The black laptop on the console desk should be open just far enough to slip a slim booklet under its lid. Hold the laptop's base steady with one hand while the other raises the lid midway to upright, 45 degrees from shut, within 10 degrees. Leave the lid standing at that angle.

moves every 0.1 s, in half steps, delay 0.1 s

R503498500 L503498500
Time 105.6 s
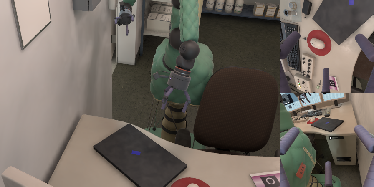C536 R488691673502507400405470496102e531611736 L540695492475590464462525589102e555584580

R503500483503500492500 L504504496504500502500
R501502458506502480500 L507512493510500505500
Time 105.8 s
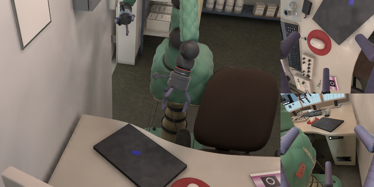C536 R488691673502507400405470496102e531611736 L540695492475590464462525589102e555584580

R504506422510504466500 L512524486515502508500
R502510391513506458500 L516538479519502509500
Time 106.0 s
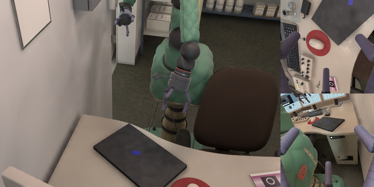C536 R488691670502509400403475496102e531610735 L540696492474591467462522590102e554584579

R504516370514508454500 L519546477522502509500
R505522361514510451500 L519550477524502508500
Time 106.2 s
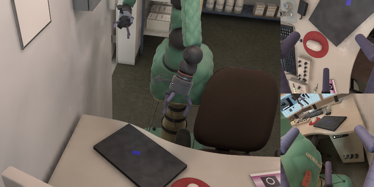C536 R488692661502512401401487497102e529609731 L542699490471592472462516591102e554585574

R506526360514510451500 L521552478524502508500
R506530360514512451500 L519552479524502508500
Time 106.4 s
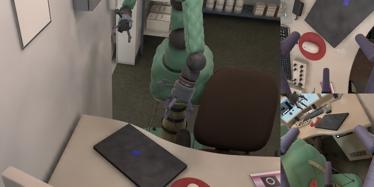C536 R488694650501516401400500499102e527608727 L543703488469593478462509592102e554587567

R505532361514512451500 L520552481524502508500
R505536361514514451500 L518552481524502508500
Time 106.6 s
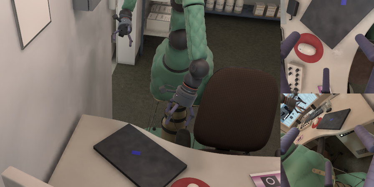C536 R489697639501519402401513502102e524607721 L544708487467593485462502593102e555590560

R506540363513514452500 L518552481524502508500
R506544363513516452500 L518552484524502508500
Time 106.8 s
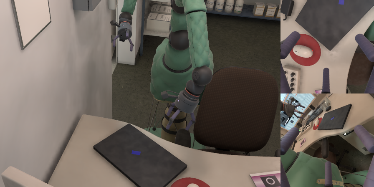C536 R489700628500523403404526506102e520607714 L545712485465593491463495593102e556593553

R505546364513516452500 L518552484524502508500
R506548366513516452500 L516552485524502508500
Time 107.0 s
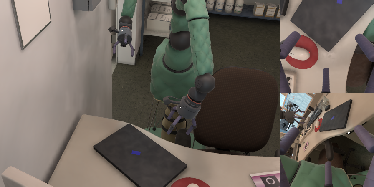C536 R489703617500526404408538511102e516608706 L547717483463593498464488592102e557597547

R505550367513518452500 L516552485524502508500
R503554369513518452500 L516552485524502508500
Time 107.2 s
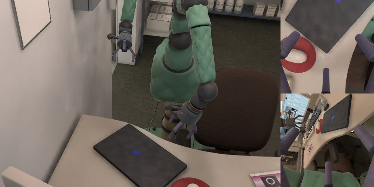C536 R489707606500530405415549516102e513610697 L548721482461592504465481592102e558601540

R504558370513520452500 L516552485524502508500
R504560370514520454500 L516552485524502508500
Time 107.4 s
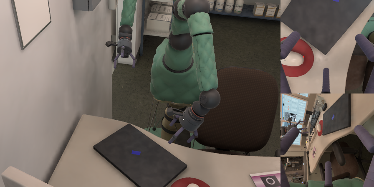C536 R489712596499533406423560522102e510612688 L549725481459591510466474590102e560605535

R506562371513522455500 L516554488525502507500
R504564373513522455500 L515554486524502505500
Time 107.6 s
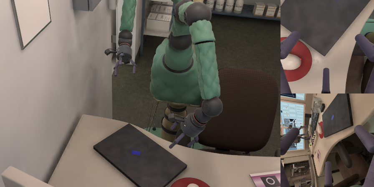C536 R489717586499537407432568528102e508614678 L550730479458589517467468589102e561610529

R504566373513524455500 L515554486524502505500
R503568374513524455500 L513554488524504505500
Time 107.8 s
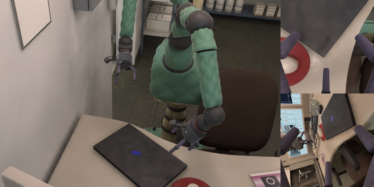C536 R490722576499541409443574534102e507617668 L551734478457587523468461586102e563616524

R504570376511526457500 L513554488524502505500
R503572377511526457500 L515554489524502505500
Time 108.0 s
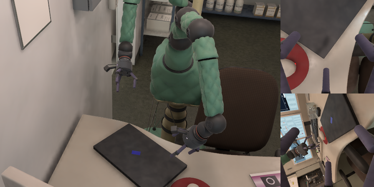C536 R490727566498544410454580540102e507621658 L552738477456585529469455584102e564622520

R504574378511528457500 L515554489524502505500
R503576380511528457500 L515554489524504505500
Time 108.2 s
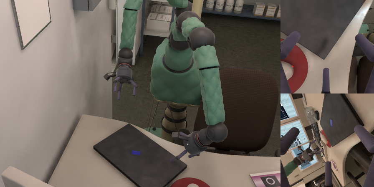C536 R490733556498547412467583545102e508625648 L553743476455582535470449581102e566629515

R502572388511526459500 L512550489524504505500
R503564404510524464500 L510542490521502505500
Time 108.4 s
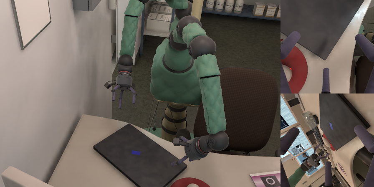C536 R490740546497551414481584550102e509630640 L554747475454579541472443578102e567636512

R502546432507520472500 L509530495515502502500
R501524460
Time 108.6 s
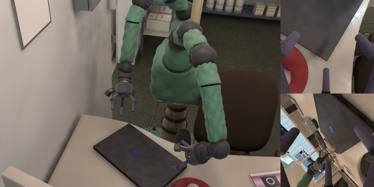C536 R490745539497553415492584553102e510636632 L554751474453576546473439574102e568643509

hold
R500500497 L501498501501500501500
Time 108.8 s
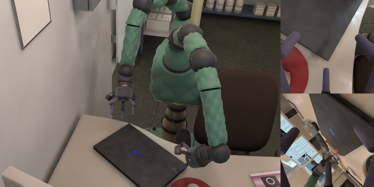C536 R490747535496554416498584554102e512639628 L555753473454575548473437573102e569647507

hold
hold
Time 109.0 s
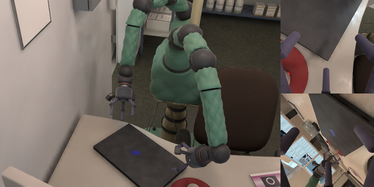C536 R490747535496554416499584554102e512639628 L555753474454574548473436572102e569647507

hold
L501496501
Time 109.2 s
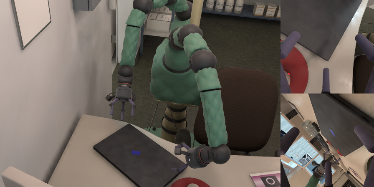C536 R490747535496554416499584554102e512639628 L555753473453574548474436572102e569648507

hold
R503492503 L501492504
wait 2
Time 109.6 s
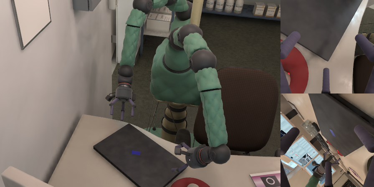C536 R490747535496554416499584554102e512639628 L555753474453574548474436572102e569648507

hold
hold
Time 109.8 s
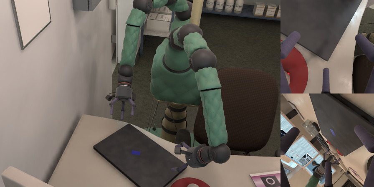C536 R490747535496554416499584554102e512639628 L555752474453574548474436572102e569647507

R504528499 L500526506
R507556496 L497554508
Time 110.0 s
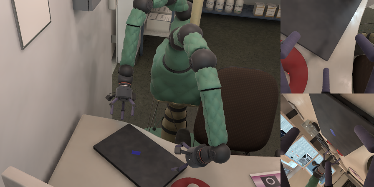C536 R490747535496554416499584554102e512639628 L555752474453574548474436572102e569647507

R510568496 L495566510
R510554493 L494556508
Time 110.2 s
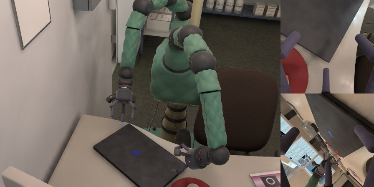C536 R491752535496554416499584555102e511642627 L555757474453574548474436572102e569649507

R510532493500502500500 L494534508
R512516492 L492516512
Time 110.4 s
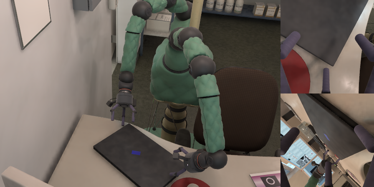C536 R491757534496554416499584554102e511646626 L554762475453574549474436572102e569654506

R517508489 L488506517
R522502482 L484500521499500499500
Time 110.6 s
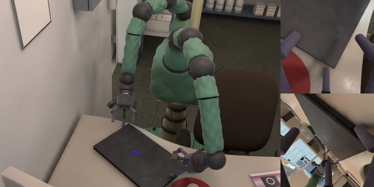C536 R492758534496554416500584555102e512648625 L553763476453574548474436572102e569655506

R523502481 L482498519502500496500
R525502480 L479496522509500495500
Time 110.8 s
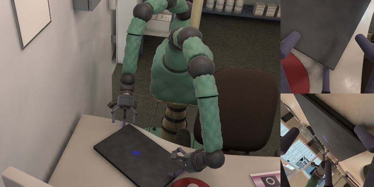C536 R492758533495555417499583556102e512648624 L553763476454576547473438574102e568654506

R523504484 L478494523516498491500
R522504485 L478494523520496489500
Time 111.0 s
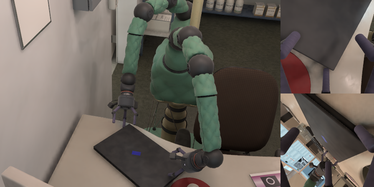C536 R493758533494557418497582557102e513648623 L553763475457577548473439574102e567653506

R520506487 L478492523526494487500
L478490523529492484500
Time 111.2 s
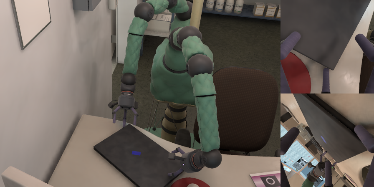C536 R493758532494557418496582557102e514647623 L552763475460577549472438573102e566652506

L479484522529492484500
L478482523529492484500
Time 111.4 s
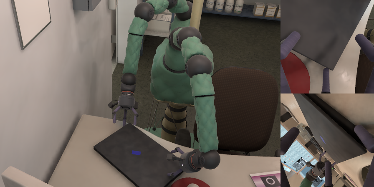C536 R493758532494557418496582557102e514647623 L552761475463577552470437571102e565653506

L478478523532490481500
R519506488 L477472522532490478500
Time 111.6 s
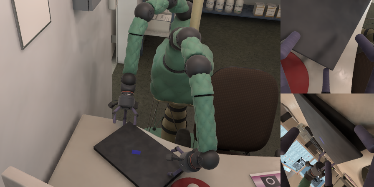C536 R493758532494557418496582558102e514648623 L552759475465576554468435569102e564653505

L477472522533490477500
L477474522532490478500
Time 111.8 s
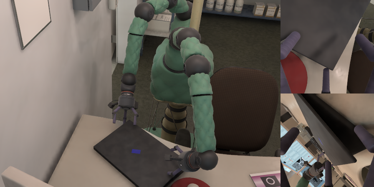C536 R493758532494557418496582558102e514648623 L551757474468575558465434567102e563653505

L478484523527490483500
hold
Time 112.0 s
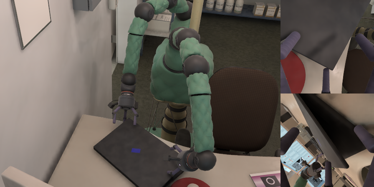C536 R493758532494557418496582558102e514648623 L551754474471574560462433564102e562653504

hold
hold
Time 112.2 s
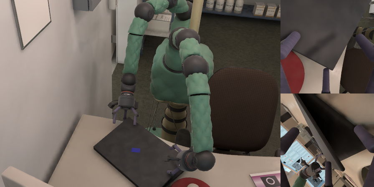C536 R493758532494558418496582558102e514648623 L551753473472574562461433563102e561653504

hold
R508498520496500496500 L497500511507494499500
R501490557499500499500 L513496499496496504500
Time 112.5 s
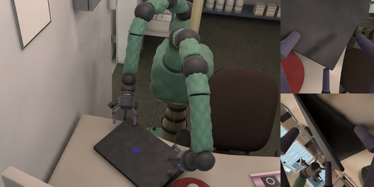C536 R493758532494557418496582558102e514648623 L551753473472574562461433563102e561653504

R505490599501502499500 L534488496488488511500
R508488629499502499460 L558480501483478514500
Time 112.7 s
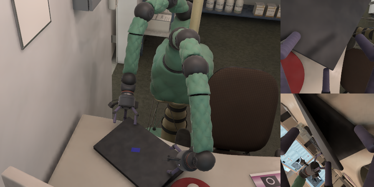C536 R494758534495558418495581558102e513647624 L550753474471573561462432563102e562653504

R521494625492500500460 L556472527482468519500
R529500601483498502460 L536476559481464521500
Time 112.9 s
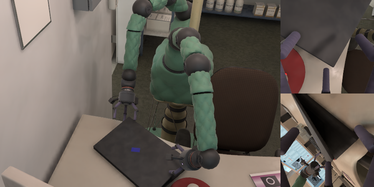C536 R494758543494558419496581558102e511643630 L554752473466575557462434565102e565650505

R530504562477498502500 L494480579478462523500
R529502528476498503460 L459486591478462523500
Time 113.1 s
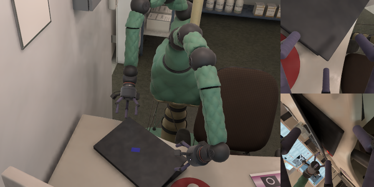C536 R496758553494555417496583555092e508643636 L558750476457575549460435564102e569644508

R525500504477498502460 L433494593478462523500
R521500494483498502460 L420498593479462525500
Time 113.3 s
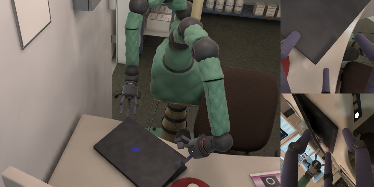C536 R498758556494550413495587550054e506646638 L555749483447575540458436564102e570636512

R516500485489498502461 L416504592479462525500
R512502478 L413506592479462525500
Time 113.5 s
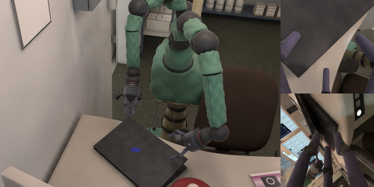C536 R500758556494545411495589545020e506648638 L549749490439573529455437564102e569631516

R508510468497500500500 L412510590478462523500e481492545
R504518461 L409512585477462525500e479506545
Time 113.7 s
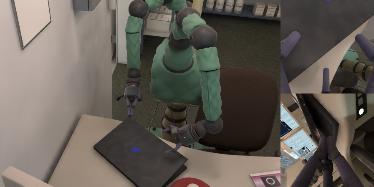C536 R501759554495543410494590543002e506650637 L542750497431570518453438562102e568628520

R500522456 L418508568478462523500
R500520453 L428502546479464522500
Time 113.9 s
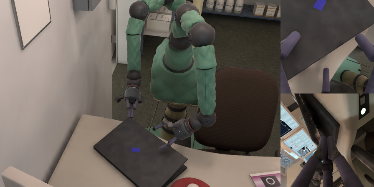C536 R501760551495542410494590543002e507651635 L535751504425566507451438561102e566628524

R499514455 L434494515484470518500
R500510459 L438486492488478514500
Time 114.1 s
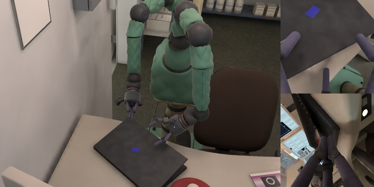C536 R501762548495542410494590543002e509654632 L528752509421562496448439560102e565629527

R501518480 L451478480
R500524500 L468470483
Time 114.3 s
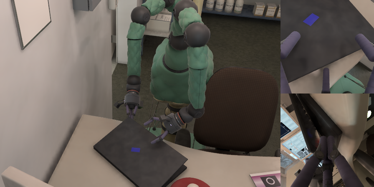C536 R501763544495542410494590543002e510656629 L523751509420558488447439558102e563630528

R502522511 L481450485497498503500
R502522514 L488428487
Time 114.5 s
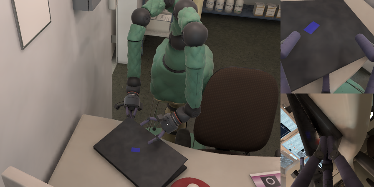C536 R500764543495542409494591542002e510657628 L520750507419557485446439558102e561629528

L482404481
R507522513 L475384474
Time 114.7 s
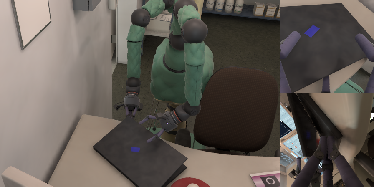C536 R500764543495540408493591540002e509658629 L519746506419556484446439558102e560626530

L469378466
L465380462
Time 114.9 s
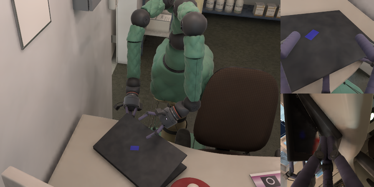C536 R500764543495539408493592539002e509659629 L517738505419556484447438558102e559619533

L462396459
L462414462
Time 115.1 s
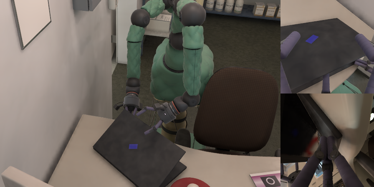C536 R500764543495539408493592539002e509659629 L514729502419556484446439558102e557612537

L474440472
hold
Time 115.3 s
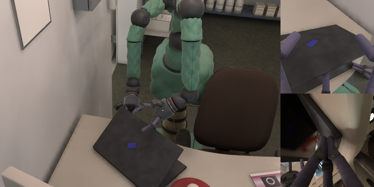C536 R500764543495539408493592539002e509659629 L511723499419556484447439558102e556607540

hold
hold
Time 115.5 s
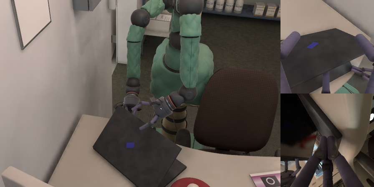C536 R500764543495539408493592539002e509659629 L509719497419556484447439558102e555605542

hold
hold
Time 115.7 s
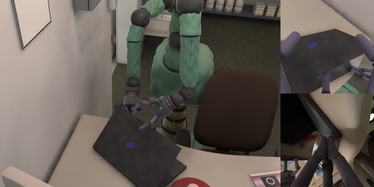C536 R500764543494539408493592539002e509659629 L509719497419556484447439558102e555605542

R508502503509500497540 L508502506
R507480502509500497540 L519512515
R509456522507500499540 L541516530
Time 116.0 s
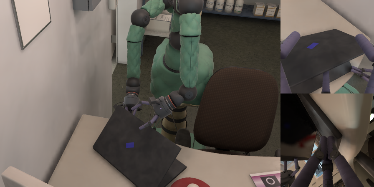C536 R500764543494540408493591540002e509658629 L509719497419556484447439558102e555605542

R510430546503500500540 L565516543
R506412571501500501540 L586504551
